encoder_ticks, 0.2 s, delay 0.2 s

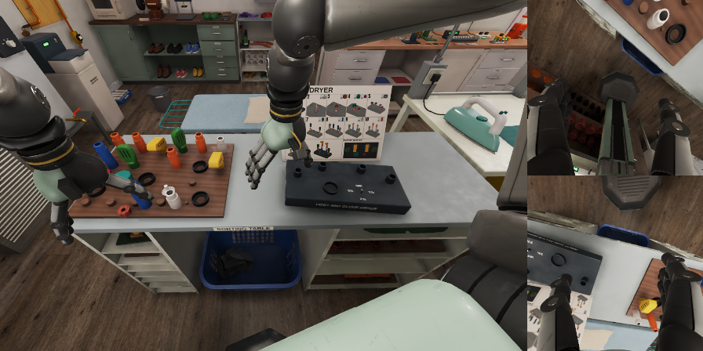R joints 140 35 -123 120 -69 34 79, 450 -182 1121, 0 0 -100, 0 100 0, 126, tips 0 -75 145, 23 74 147, 0 74 147, -23 74 147. L joints 138 37 -122 118 -72 32 -91, 459 194 1115, 0 0 -100, 23 -97 0, 126, tips 0 76 145, 23 -74 147, 0 -74 147, -23 -74 147. Torso joints 750. Base. Camera 130 -26 1477, 65 -23 -73, -33 -94 0
3646,2451,648,3413,1257,2433,2945,126,0,-75,145,23,74,147,0,74,147,-23,74,147,3618,2471,658,3394,1228,2415,1012,126,0,76,145,23,-74,147,0,-74,147,-23,-74,147,750,0,0,2048

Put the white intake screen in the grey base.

3646,2451,648,3413,1257,2433,2945,126,0,-75,145,23,74,147,0,74,147,-23,74,147,3604,2475,666,3357,1203,2413,1163,126,0,76,145,23,-74,147,0,-74,147,-23,-74,147,750,0,0,2048
